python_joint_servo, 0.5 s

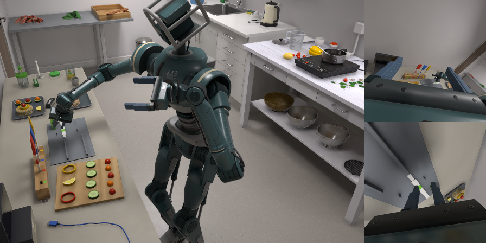R joints 31 62 -44 92 35 -87 -34, 452 -511 886, 13 -50 -86, 83 -42 37, 30. L joints 32 47 18 138 -91 69 27, 387 197 1331, 67 -74 -7, -69 -65 32, 110. Torso joints 465. Base. Camera 870 1055 1804, -54 -67 -51, -78 63 0
right.servo_j([0.545, 1.089, -0.772, 1.614, 0.611, -1.515, -0.599])
right.gripper.move(0.030)
left.servo_j([0.556, 0.819, 0.314, 2.416, -1.596, 1.199, 0.471])
left.gripper.move(0.110)
torso.move(0.465)
base.move(0.000, 0.000, 0.000)

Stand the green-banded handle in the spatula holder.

right.servo_j([0.637, 1.001, -0.886, 1.393, 0.594, -1.645, -0.908])
